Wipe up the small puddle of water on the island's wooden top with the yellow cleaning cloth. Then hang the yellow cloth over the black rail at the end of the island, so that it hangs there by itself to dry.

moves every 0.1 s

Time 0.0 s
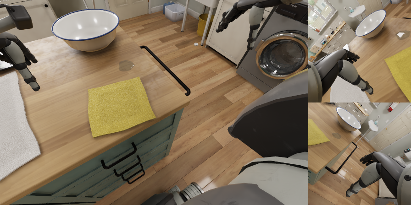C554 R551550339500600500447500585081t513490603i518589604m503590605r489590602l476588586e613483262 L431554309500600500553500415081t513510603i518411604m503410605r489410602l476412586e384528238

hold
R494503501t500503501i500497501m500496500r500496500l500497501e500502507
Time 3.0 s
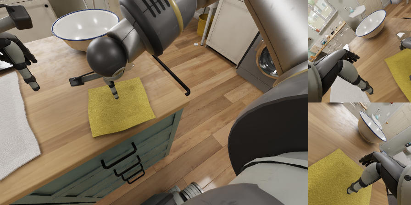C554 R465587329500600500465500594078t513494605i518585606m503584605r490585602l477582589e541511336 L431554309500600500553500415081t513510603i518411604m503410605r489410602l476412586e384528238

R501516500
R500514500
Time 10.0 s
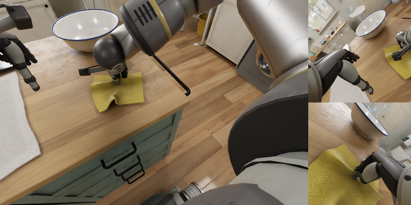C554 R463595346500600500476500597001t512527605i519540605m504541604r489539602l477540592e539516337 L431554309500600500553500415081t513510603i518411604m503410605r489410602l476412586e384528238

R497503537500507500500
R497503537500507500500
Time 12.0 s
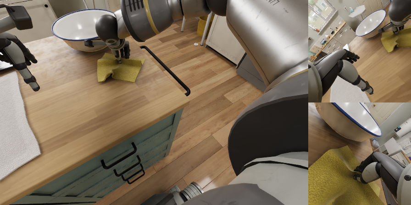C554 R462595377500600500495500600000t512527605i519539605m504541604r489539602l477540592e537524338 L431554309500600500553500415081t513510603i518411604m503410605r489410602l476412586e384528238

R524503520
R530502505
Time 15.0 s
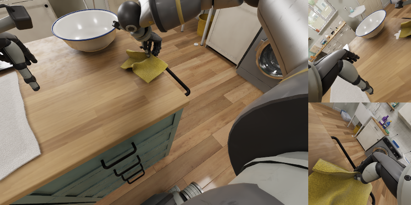C554 R496589377500600500560500580000t510528605i519539605m504542605r489539602l477540592e553519337 L431554309500600500553500415081t513510603i518411604m503410605r489410602l476412586e384528238

R536511514
R536514518e521499496
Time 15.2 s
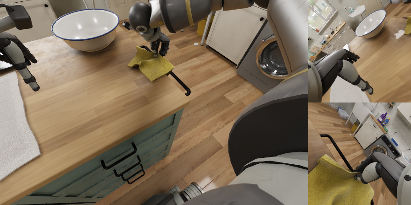C554 R504591380500600500561500579000t510528605i519539605m504542605r489539602l477540592e558520336 L431554309500600500553500415081t513510603i518411604m503410605r489410602l476412586e384528237

R534514520500500499500
R532516520
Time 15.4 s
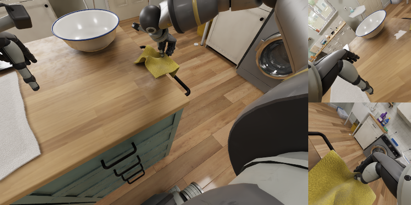C554 R511594385501600500561499579000t510528605i519539605m504542605r489539602l477540592e562519335 L431553309500600500553500415081t513510603i518411604m503410605r489410602l476412586e384528238

R532521519e511501497
R527525517
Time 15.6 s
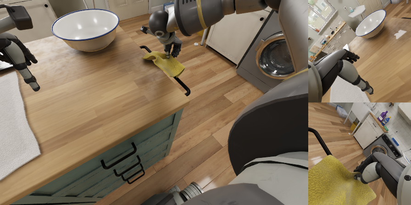C554 R517599389501600500561500579000t510528605i519539605m504542605r489539602l477540592e564520334 L431554309500600500553500415081t513510603i518411604m503410605r489410602l476412586e384528237

R519525513e499505501
R506526503e491504503
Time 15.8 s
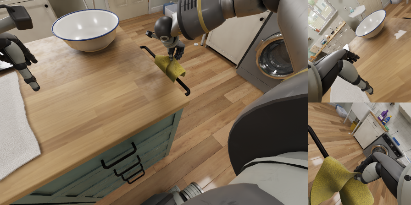C554 R521605391501600500561500579000t510528605i519539605m504542605r489539602l477540592e564521335 L431554309500600500553500415081t513510603i518411604m503410605r489410602l476412586e384528238

R493520497e487503504
R489512494e489503503
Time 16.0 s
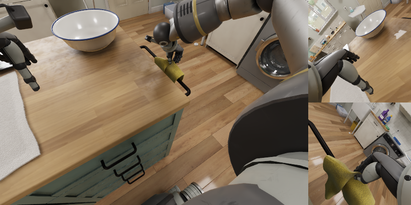C554 R520608390501600500561499579000t510528605i519539605m504542605r489539602l477540592e562522335 L431554309500600500553500415081t513510603i518411604m503410605r489410602l476412586e384528237

R492506495e493502501
R496503497
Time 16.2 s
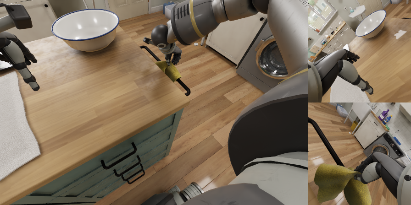C554 R517610389501600500561499579000t510528605i519539605m504542605r489539602l477540592e560522336 L431554309500600500553500415081t513510603i518411604m503410605r489410602l476412586e384528238

hold
hold
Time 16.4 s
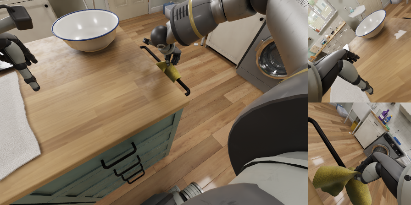C554 R517610389501600500561499579000t510528605i519539605m504542605r489539602l477540592e560523336 L431554309500600500553500415081t513510603i518411604m503410605r489410602l476412586e384528238

hold
hold
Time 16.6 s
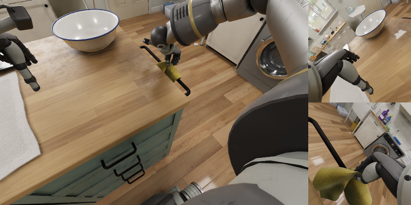C554 R517610389501600500561499579000t510528605i519539605m504542605r489539602l477540592e560523336 L431554309500600500553500415081t513510603i518411604m503410605r489410602l476412586e384528238

hold
hold
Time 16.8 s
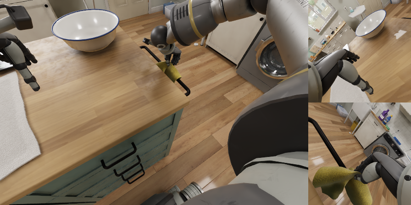C554 R517610389501600500561499579000t510528605i519539605m504542605r489539602l477540592e560523336 L431554309500600500553500415081t513510603i518411604m503410605r489410602l476412586e384528238

hold
hold
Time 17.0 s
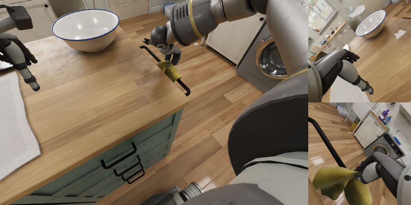C554 R517610389501600500561499579000t510528605i519539605m504542605r489539602l477540592e560523336 L431554309500600500553500415081t513510603i518411604m503410605r489410602l476412586e384528238

hold
hold
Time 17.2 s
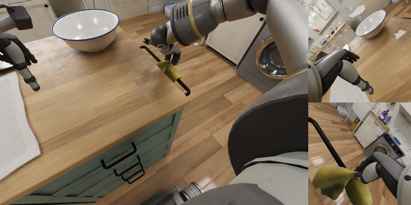C554 R517610389501600500561499579000t510528605i519539605m504542605r489539602l477540592e560523336 L431554309500600500553500415081t513510603i518411604m503410605r489410602l476412586e384528238

hold
hold
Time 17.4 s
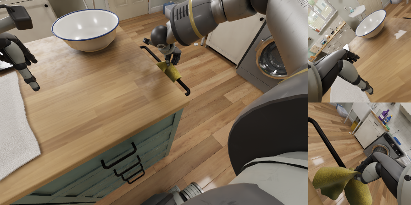C554 R517610389501600500561499579000t510528605i519539605m504542605r489539602l477540592e560523336 L431554309500600500553500415081t513510603i518411604m503410605r489410602l476412586e384528238

hold
hold
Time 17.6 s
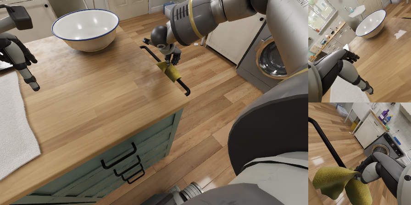C554 R517610389501600500561499579000t510528605i519539605m504542605r489539602l477540592e560523336 L431554309500600500553500415081t513510603i518411604m503410605r489410602l476412586e384528238

hold
hold
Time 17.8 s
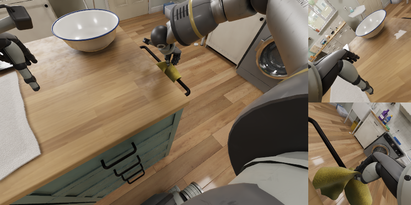C554 R517610389501600500561499579000t510528605i519539605m504542605r489539602l477540592e560523336 L431554309500600500553500415081t513510603i518411604m503410605r489410602l476412586e384528238

hold
hold
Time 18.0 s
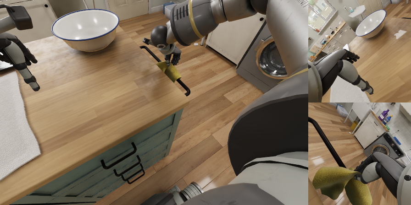C554 R517610389501600500561499579000t510528605i519539605m504542605r489539602l477540592e560523336 L431554309500600500553500415081t513510603i518411604m503410605r489410602l476412586e384528238

hold
hold
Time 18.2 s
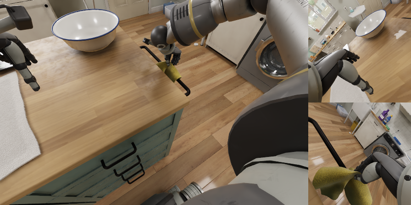C554 R517610389501600500561499579000t510528605i519539605m504542605r489539602l477540592e560523336 L431554309500600500553500415081t513510603i518411604m503410605r489410602l476412586e384528238

hold
hold
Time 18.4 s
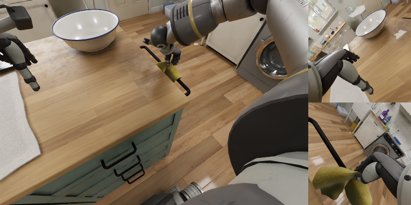C554 R517610389501600500561499579000t510528605i519539605m504542605r489539602l477540592e560523336 L431554309500600500553500415081t513510603i518411604m503410605r489410602l476412586e384528238

hold
hold
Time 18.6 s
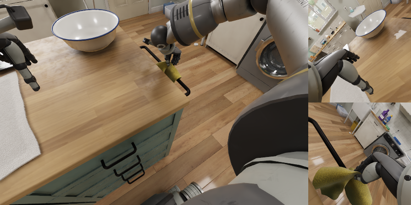C554 R517610389501600500561499579000t510528605i519539605m504542605r489539602l477540592e560523336 L431554309500600500553500415081t513510603i518411604m503410605r489410602l476412586e384528238

R501494500500502501500
R501487500500504501500
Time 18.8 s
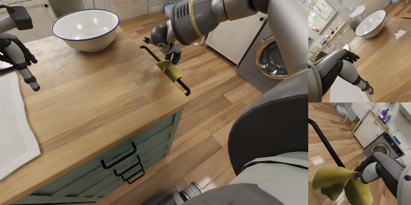C554 R518608389500600500563500578000t510528605i519539605m504542605r489539602l477540592e560522336 L431554309500600500553500415081t513510603i518411604m503410605r489410602l476412586e384528238

R502479501500507501500
R503475501499509500500
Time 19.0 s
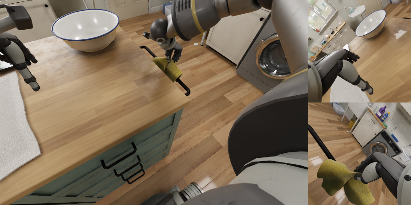C554 R518605389500600500566500575000t510528605i519539605m504542605r489539602l477540592e561520336 L431554309500600500553500415081t513510603i518411604m503410605r489410602l476412586e384528238

R504476502499513500500
R505480502500516500500
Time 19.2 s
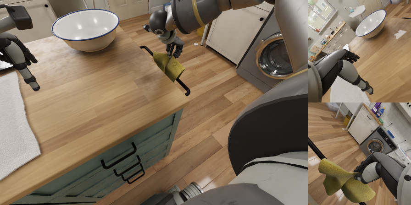C554 R519599390499600499574501567000t509528604i519539605m504542605r489539602l477540592e561518335 L431554309500600500553500415081t513510603i518411604m503410605r489410602l476412586e384528238

R505484502500516500500
R505486502500515500500
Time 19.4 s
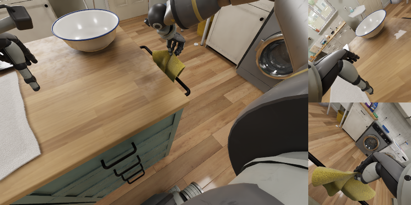C554 R520596390499600500580501560000t509528604i519539604m504542605r489539602l477540592e560516335 L431554309500600500553500415081t513510603i518411604m503410605r489410602l476412586e384528238

R504489501500511500500
R502493500500507500500e499501501
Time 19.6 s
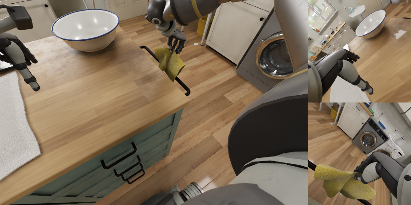C554 R521594390499600500585501553000t509528604i519539604m504542605r489539602l477540592e559516335 L431554309500600500553500415081t513510603i518411604m503410605r489410602l476412586e384528238

R501497500
hold
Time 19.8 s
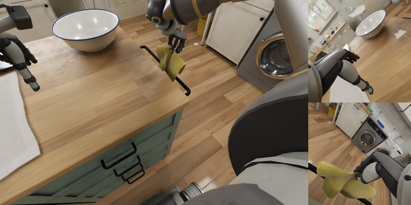C554 R521593390499600500587501550000t509528604i519539604m504542605r489539602l477540592e559516335 L431554309500600500553500415081t513510603i518411604m503410605r489410602l476412586e384528237

hold
R500500500
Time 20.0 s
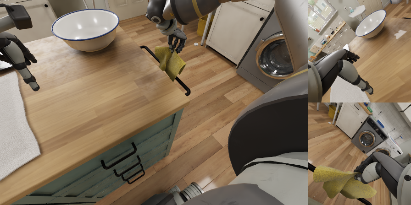C554 R521592390499600500587501550000t509528604i519539604m504542605r489539602l477540592e559516335 L431553309500600500553500415081t513510603i518411604m503410605r489410602l476412586e384528238

hold
hold
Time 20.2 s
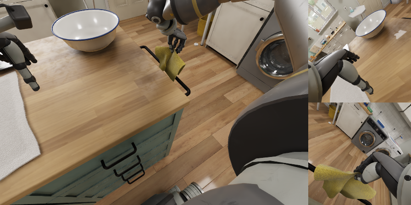C554 R521593390499600500586501550000t509528604i519539604m504542605r489539602l477540592e559516335 L431554309500600500553500415081t513510603i518411604m503410605r489410602l476412586e384528238

R500500500500501500500
hold
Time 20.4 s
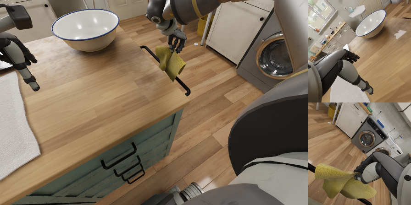C554 R521593390499600500587501549000t509528604i519539604m504542605r489539602l477540592e559516335 L431554309500600500553500415081t513510603i518411604m503410605r489410602l476412586e384528238

hold
hold
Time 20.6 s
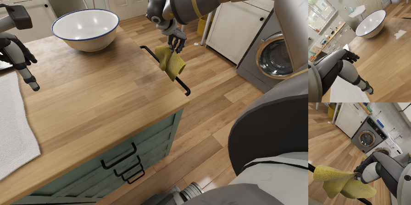C554 R521593390499600500587501549000t509528604i519539604m504542605r489539602l477540592e559516335 L431554309500600500553500415081t513510603i518411604m503410605r489410602l476412586e384528238

hold
hold
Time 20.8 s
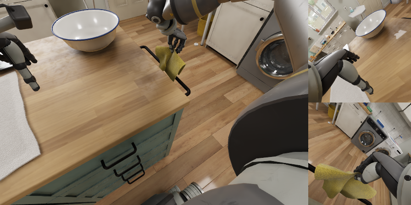C554 R521593390499600500587501549000t509528604i519539604m504542605r489539602l477540592e559516335 L431554309500600500553500415081t513510603i518411604m503410605r489410602l476412586e384528238

hold
hold
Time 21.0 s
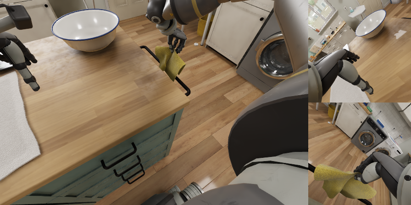C554 R521593390499600500587501549000t509528604i519539604m504542605r489539602l477540592e559516335 L431554309500600500553500415081t513510603i518411604m503410605r489410602l476412586e384528238

hold
hold
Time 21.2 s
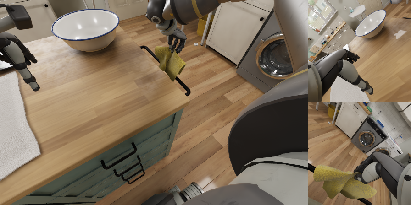C554 R521593390499600500587501549000t509528604i519539604m504542605r489539602l477540592e559516335 L431554309500600500553500415081t513510603i518411604m503410605r489410602l476412586e384528238

hold
hold
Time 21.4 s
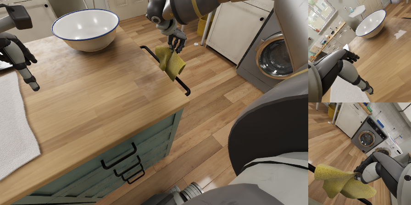C554 R521593390499600500587501549000t509528604i519539604m504542605r489539602l477540592e559516335 L431554309500600500553500415081t513510603i518411604m503410605r489410602l476412586e384528238

hold
R502500501500502500500
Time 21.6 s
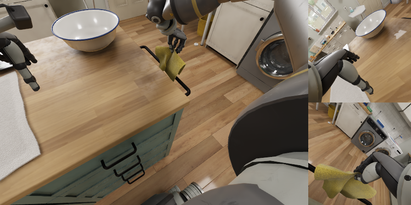C554 R521593390499600500587501549000t509528604i519539604m504542605r489539602l477540592e559516335 L431554309500600500553500415081t513510603i518411604m503410605r489410602l476412586e384528238

R504500503500505500500
R507502505500509499500
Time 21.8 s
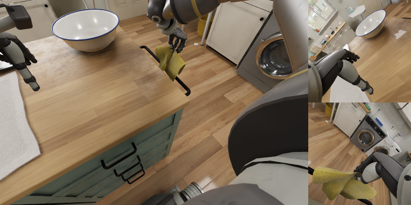C554 R522593391499600500589501545000t509528604i519539604m504542605r489539602l477540592e559516335 L431554309500600500553500415081t513510603i518411604m503410605r489410602l476412586e384528238

R508505506500511499500
R507511504500508499500
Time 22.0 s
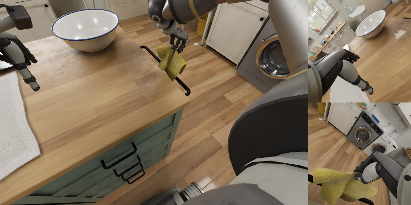C554 R524594392500600500592500539000t509528604i519539604m504542605r489539602l477540592e557517336 L431554309500600500553500415081t513510603i518411604m503410605r489410602l476412586e384528238

R504516502
R501518500
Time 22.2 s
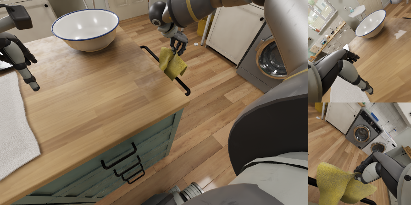C554 R525597392501600500593500537000t509528604i519539604m504543605r489539602l477540592e556519336 L431554309500600500553500415081t513510603i518411604m503410605r489410602l476412586e384528238

R499518500
R496517498
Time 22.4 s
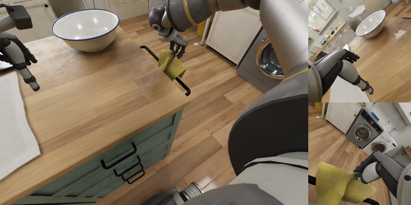C554 R524602392501600500593499537000t509528604i519539604m504543605r489539602l477540592e555521337 L431554309500600500553500415081t513510603i518411604m503410605r489410602l476412586e384528238

R494516496500499500500
R491514494e496509501
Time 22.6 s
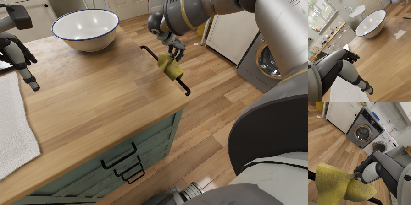C554 R523605391501600500593499537000t509528604i519539604m504543605r489539602l477540592e553522337 L431554309500600500553500415081t513510603i518411604m503410605r489410602l476412586e384528238

R489512493500498501500
R489510493
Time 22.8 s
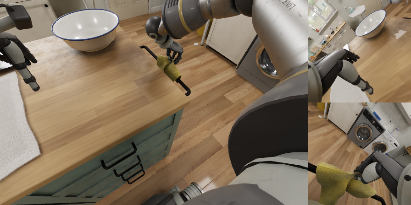C554 R520608390500600500592500539000t509528604i519539604m504543605r489539602l477540592e552524337 L431553309500600500553500415081t513510603i518411604m503410605r489410602l476412586e384528238

R490508494500499500500
R493506496500499500500
